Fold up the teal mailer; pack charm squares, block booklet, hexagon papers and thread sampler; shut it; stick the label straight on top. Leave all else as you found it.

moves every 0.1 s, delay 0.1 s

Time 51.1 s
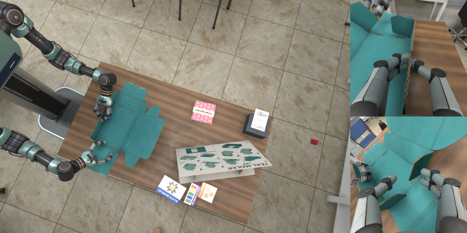C577 R406815280562559551543529415050t500466646i512533647m488533646e299788286 L394821323474557422405497530000t500507644i512495645m488492646e338795403

R500479501494501500500t500512500i500488500m500488500
R494472500492501498500t500512500i500488500m500488500
R485474498489501496500t500512500i500488500m500488500
R473480497486501495500t500505499i500497499m500497499
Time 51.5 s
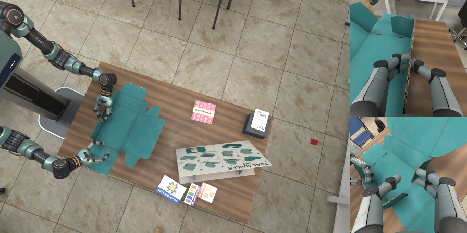C577 R403805279565563543542518411026t500478646i512521647m488521647e297790288 L394821323474557422405497530000t500507644i512495645m488492646e338795403

R463488497484500495500t500515495i500489497m500489497
R460499497484499496500t500503499i500498499m500498499
R460508497485499497500t500513495i500490497m500490497
R459518498485498499500t500495503i500501502m500501502 L499508501502499502500
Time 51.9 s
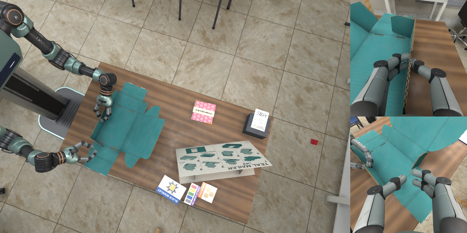C577 R386804278569567528543494410010t500488643i512515645m488514645e280796291 L394821324474557422405497530000t500507644i512495645m488492646e338795403

R460525499486498500500t500504499i500496500m500496500 L500505501503499503500
R464530500489498501500t500493503i500503502m500504502 L502496499504500507500
R470532501492498500500i500502501 L504486498504500510500
R479532503496498498500 L507477496504500512500
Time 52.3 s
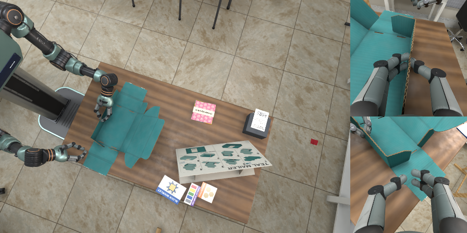C577 R371816277568571518546479414011t500486644i512514646m488514646e261799295 L395819323469559425405488529000t500507644i512495645m488492646e341794401

R485531505500499497500 L508476496505500514500
R494528505504501494500 L509477496506500514500
R504522502507503490500 L508482497505500512500
R512515498509504486500 L505488498502500507500
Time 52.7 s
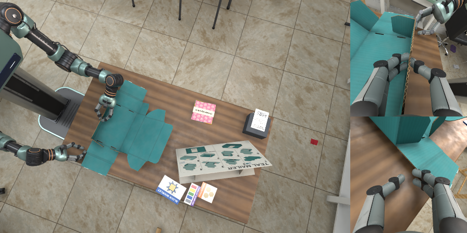C577 R369828279574564520543479412015t500484645i512515646m488516646e252798297 L398810321458558430409468527000t500507644i512495646m488492646e352788397

R517508493509504483500 L501496500501500503500
R518503491508504482500
R518503491507504484500 L498501501499500500500
R514503493505503488500 L495507502497500496500
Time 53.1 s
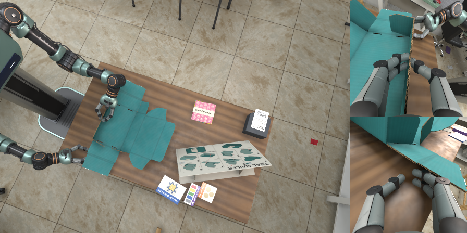C577 R377830275588541522532480408014t500484645i512516647m488515646e253798296 L399809321457558430410465527000t500507644i512495645m488493646e353787396

R509502496503502493500t500498500i500502500m500503501 L493513504496500491500
R505499498501498497500i500503500 L491518504494500487500
R505496499499494499500t500495500i500506500m500507502 L490520504493500485500
R506493499498491500500i500506500m500507501 L490522504494500486500
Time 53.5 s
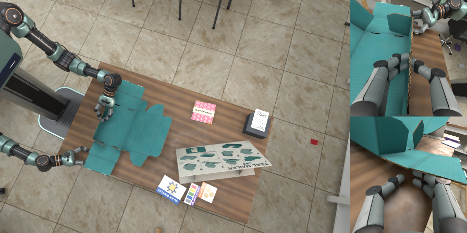C577 R380829274591535525533480408019t500481645i512518646m488518647e256798294 L396816322467559426406484529000t500508644i512495645m488493646e344793400

R506489499496489501500t500496500i500507500 L492521504495500488500
R507487501492487500500t500497500i500507500 L495518503497500493500
R509485502488486499500t500496500i500508500m500503499 L497515502499500497500
R510485503486486499500t500496500i500507500m500503499 L499513502
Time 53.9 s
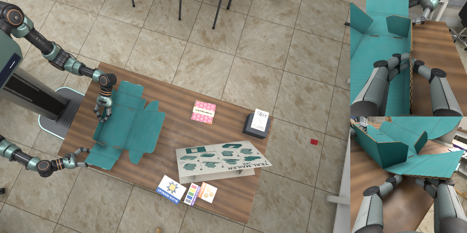C577 R383825274585538536548470418029t500477645i512525646m488523647e262797288 L394821323475558422404498529000t500508644i512495645m488493646e337795403

R511487503485486499500t500495500i500507500m500504500
R512488504486485498500t500495500i500507500m500504500 L501512501
R513488506486485497500t500495500i500507500m500505500 L503512500
R513489507486485497500t500496500i500507500m500505500 L504512500
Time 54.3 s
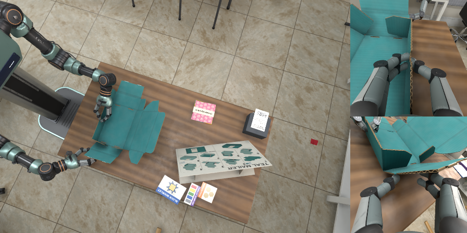C577 R387820276578544545563453438041t500471645i512532646m488527646e271796285 L394821323475558422404498529000t500508644i512495645m488494645e338795403

R513488508486484497500t500495500i500507500m500506500 L504512500
R514489508486483498500t500496500i500506500
R515490509486482499500t500495500i500507500m500505500
R516491510485481500500t500496500m500504500 L500512501
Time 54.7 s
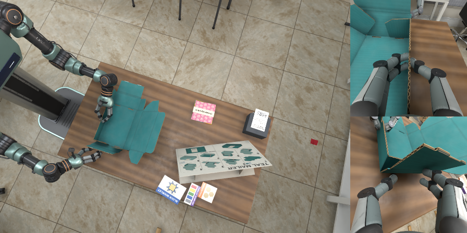C577 R392815279567552553573440466051t500466645i512537646m488533646e283793284 L395821322475557422404498529000t500508644i512494645m488495645e339795402

R516492510485481501500t500496500i500505500m500504500
R515494511485480503500i500503501
R514497512484478505500t500497500i500503501m500503500
R514498512483478505500i500502501
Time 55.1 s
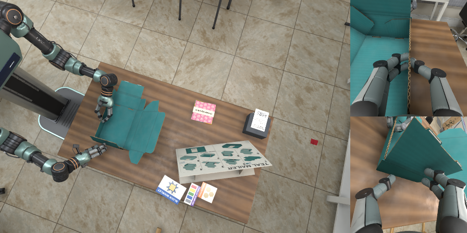C577 R397813284548566557580439503058t500462645i512540646m488536646e300787285 L395821322475557422404498529000t500508644i512495645m488495645e339795402

R513499512484478505500
R510500511487483505500i500502501
R507500508491488504500i500501501
R504501505495494502500
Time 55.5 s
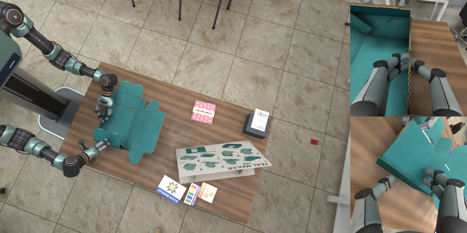C577 R401812287530579554578447534061t500461645i512541647m488537646e313780288 L395821322475557422404498530000t500508644i512495645m488495645e339795402

Ri500499500
hold
Ri500498500
Rm500502500 Lt500478487i500517491m500518491
Ri500497500m500502501 L500509500t500492496i500506497m500506497
L500506500t500501500i500499500m500499500
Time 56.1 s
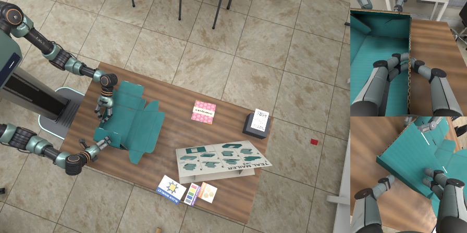C577 R401812288529580553577448536060t500461645i512541647m488537646e314779289 L395821322475558422404498529000t500509644i512495645m488495645e339795402

Ri500496500 L499503500t500502500i500498500m500498500
Rm500502501 L499495499t500502500i500497500m500497500
Rm500502501 L499480499t500503500i500496500m500496500
Ri500498500 L501467501t500512500i500487500m500487500
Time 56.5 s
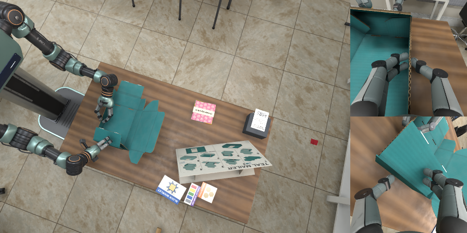C577 R402812288529580553577448536060t500461645i512538647m488539647e314779289 L395819322474558423404497529004t500512645i512491646m488492645e339795401

L509469509499498501500t500510501i500488501m500488501
R498502501 L520476517498495503500t500504501i500494501m500494501
L533486524497491507500t500503501i500495501m500495501
Rm500499500 L543494527496487512500t500502500i500497500m500496500
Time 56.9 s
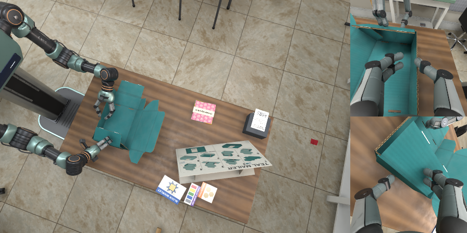C577 R402812288529580553577448536060t500461645i512538647m488540647e314779289 L403809328477556420403493522022t500520646i512482646m488482646e346793408

L552499527494482516500t500503500
L554502525494480517500t500502500i500497500
Ri500498500m500499500 L556502525494478517500
L556502523493478516500t500501500
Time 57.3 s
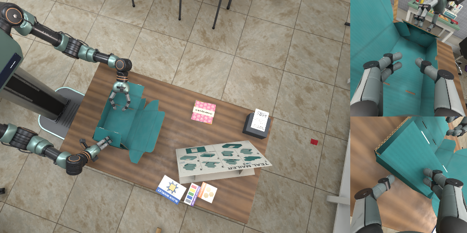C577 R402812288529580553578448536060t500461645i512538647m488539647e314779289 L427809338489544411405469497028t500523646i512478646m488478646e358787418

Rm500498499 L556501523493478514500
L555500521493479512500
L548500516494481510500
L540500510495484507500
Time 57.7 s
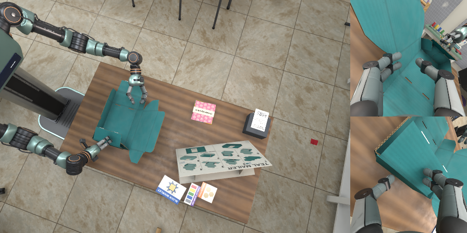C577 R402812288529580553578448536059t500461645i512538647m488537646e313779289 L451809347508534406417450474029t500523646i512478646m488478646e368779420

Rm500501500 L533501504497487504500
L526501498499490501500
L514500488500494499500
L503499480500498497500
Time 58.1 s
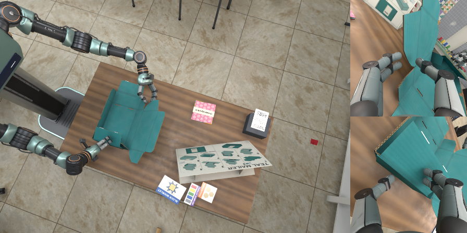C577 R402812288529580553578448536059t500461645i512538647m488538646e313779289 L463810346521532408423447464029t500524646i512478646m488478646e374774416

L492497478499502496500
L486492482499504495500
L482485493499504495500
L480478503499504495500
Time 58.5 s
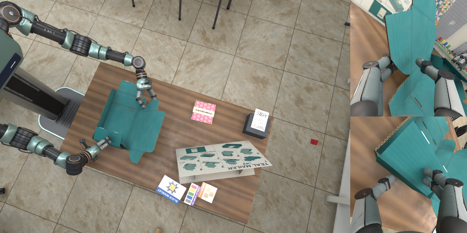C577 R402812288529580553578448536059t500461645i512538647m488538646e313780289 L458807339519530406419451468029t500524646i512477647m488478646e370777414

L481473509500503495500
L484471510501502495500
L484472509501502496500m500500501
L481473510501503496500
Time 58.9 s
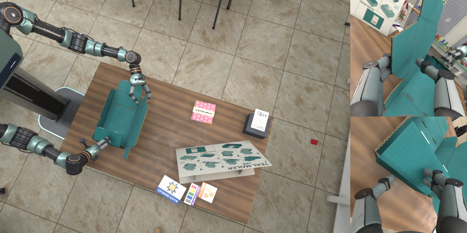C577 R402812288529580553578448536059t500461645i512538647m488538646e313780289 L451796343518529406415457470030t500524646i512477647m488477646e365782421

L477479510501503496500
L475486510501503496500
L476491508501503497500m500502499
L480495506501503498500
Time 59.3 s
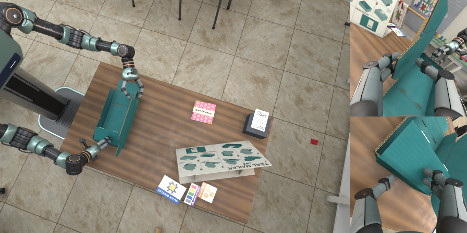C577 R402812288529580553578448536059t500461645i512538647m488538646e313780289 L442789347516530406411463473030t500524646i512477647m488476647e359785430

L488498503
hold
L499499500
hold
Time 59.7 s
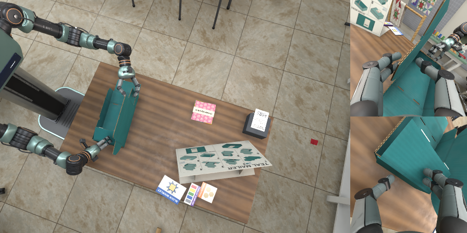C577 R402813288529580553578448536059t500461645i512538647m488538646e313780289 L439789348515531406411463474030t500524646i512477647m488477647e357786432

R499501501499498500500t500501500m500499500 L499499500500500499500
R501502505494490500500
R502504509489481500500t500500501i500499499m500500501
R503505512486475500500t500505499i500495499m500496500
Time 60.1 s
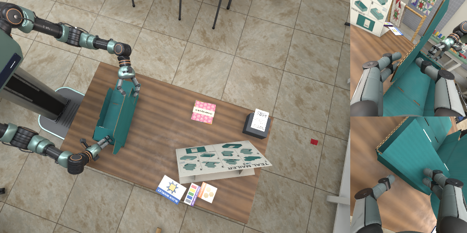C577 R402813289522584550572451550059t500462645i512538647m488538646e317777291 L439789348515530406410464474029t500524646i512477647m488478646e357786432

R503507513486474501500t500512498i500491499m500491499 Lm500499500
R504508512485475501500t500520496i500486498m500483498
R503510510485476501500t500520495i500484497m500481497
R503514506485477503500t500494502i500503501m500499502
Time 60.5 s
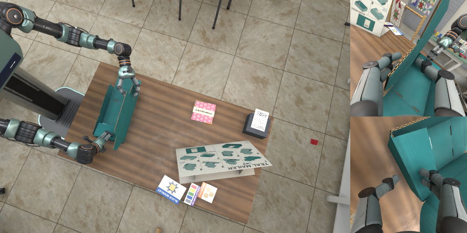C577 R404816293506593537548465580032t500479642i512525645m488531645e325770297 L439789348515530406410464474030t500524646i512477647m488477647e357786432

R504517501484478503500t500489503i500506502m500500502
R503517497487484502500i500509503m500503503 Lm500501500
R500516496491492500500t500499501i500501501m500500501
R498514496494496499500t500508499i500494499m500494499
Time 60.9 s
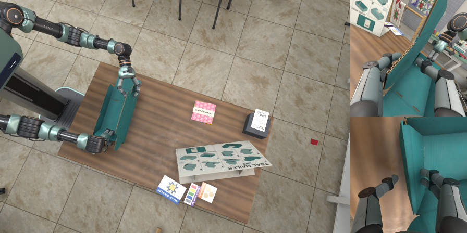C577 R406823293497598521528481594047t500469645i512532647m488534647e330764300 L439789348515530406410464474030t500524646i512477647m488477647e357786432

R498510496496498499500i500493499
R498507496497499499500t500506499
R498506497497499500500t500503500i500495500m500496500
R498506497t500503500i500495500m500496500
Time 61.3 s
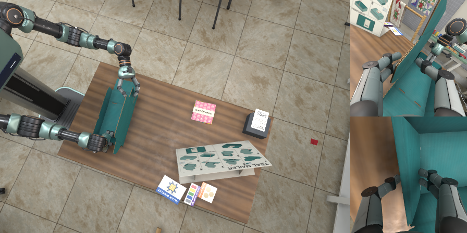C577 R405827292497599516525486596034t500477644i512527646m488528646e330765301 L439789348515530406410464474029t500524646i512477647m488477646e357786432

R499505497498500500500t500504499i500495499m500496499
R498504496t500505499i500494499m500495499
R498502497t500506499i500494499m500494499
R498501497t500506499i500494499
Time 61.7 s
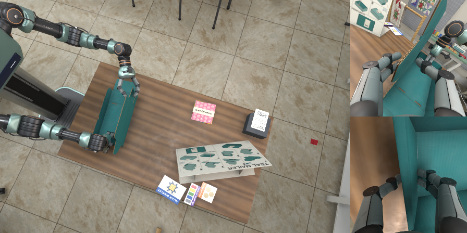C577 R405829290497599514525487596025t500481644i512523646m488524645e330765301 L439789348515530406410464474029t500524646i512477647m488477646e357786432

R498500497t500506499i500493499m500494500
Rt500506498i500492498m500493499
R498500498t500507498i500491498m500492499
R498500498501499499500t500509497i500490498m500492498
